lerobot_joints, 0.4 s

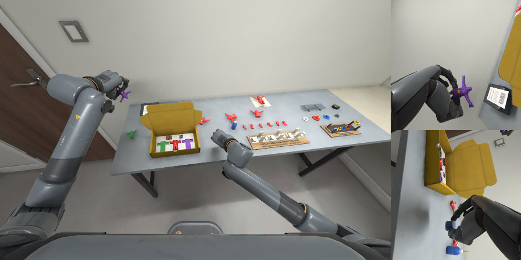R joints 2 39 -43 120 -15 -48 7, 529 -134 87, 57 -32 -76, 63 76 15, 8, tips 17 29 123, 25 62 125, 6 45 64, -13 42 57. L joints 13 42 0 123 25 -65 -1, 620 327 319, 53 23 -82, -82 40 -41, 9, tips 17 -28 108, 25 -62 109, 6 -45 64, -14 -43 56. Torso joints 675. Base. Head 0 50. Camera 127 0 645, 64 0 -77, 0 -100 0
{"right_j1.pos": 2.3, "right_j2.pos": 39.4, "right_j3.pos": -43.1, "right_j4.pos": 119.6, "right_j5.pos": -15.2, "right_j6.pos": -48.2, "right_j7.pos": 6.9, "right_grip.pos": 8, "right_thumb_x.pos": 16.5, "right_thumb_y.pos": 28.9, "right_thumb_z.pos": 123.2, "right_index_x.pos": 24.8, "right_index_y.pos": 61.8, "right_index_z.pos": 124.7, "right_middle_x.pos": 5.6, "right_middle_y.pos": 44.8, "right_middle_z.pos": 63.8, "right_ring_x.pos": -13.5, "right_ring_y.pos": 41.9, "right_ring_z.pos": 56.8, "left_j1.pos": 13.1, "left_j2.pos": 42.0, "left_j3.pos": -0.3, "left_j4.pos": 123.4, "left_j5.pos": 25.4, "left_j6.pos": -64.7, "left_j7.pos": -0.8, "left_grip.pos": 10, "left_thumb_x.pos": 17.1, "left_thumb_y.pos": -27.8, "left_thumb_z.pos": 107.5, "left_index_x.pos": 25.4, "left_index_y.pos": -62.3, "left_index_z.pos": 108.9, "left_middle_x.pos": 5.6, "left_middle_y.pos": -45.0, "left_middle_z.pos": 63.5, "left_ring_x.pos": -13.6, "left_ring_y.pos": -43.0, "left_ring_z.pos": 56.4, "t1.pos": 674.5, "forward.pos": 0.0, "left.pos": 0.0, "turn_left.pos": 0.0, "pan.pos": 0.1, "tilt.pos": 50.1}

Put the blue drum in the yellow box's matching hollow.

{"right_j1.pos": 10.8, "right_j2.pos": 41.7, "right_j3.pos": -45.2, "right_j4.pos": 123.4, "right_j5.pos": -4.0, "right_j6.pos": -51.0, "right_j7.pos": 0.8, "right_grip.pos": 0, "right_thumb_x.pos": 18.3, "right_thumb_y.pos": 39.4, "right_thumb_z.pos": 120.3, "right_index_x.pos": 23.8, "right_index_y.pos": 51.7, "right_index_z.pos": 121.5, "right_middle_x.pos": 5.6, "right_middle_y.pos": 44.9, "right_middle_z.pos": 63.7, "right_ring_x.pos": -13.3, "right_ring_y.pos": 41.6, "right_ring_z.pos": 57.0, "left_j1.pos": 13.1, "left_j2.pos": 42.0, "left_j3.pos": -0.3, "left_j4.pos": 123.4, "left_j5.pos": 25.4, "left_j6.pos": -64.6, "left_j7.pos": -0.8, "left_grip.pos": 0, "left_thumb_x.pos": 18.3, "left_thumb_y.pos": -32.3, "left_thumb_z.pos": 105.5, "left_index_x.pos": 25.4, "left_index_y.pos": -57.6, "left_index_z.pos": 107.1, "left_middle_x.pos": 5.6, "left_middle_y.pos": -45.1, "left_middle_z.pos": 63.5, "left_ring_x.pos": -13.5, "left_ring_y.pos": -43.1, "left_ring_z.pos": 56.5, "t1.pos": 674.5, "forward.pos": 0.0, "left.pos": 0.0, "turn_left.pos": 0.0, "pan.pos": 0.1, "tilt.pos": 50.1}
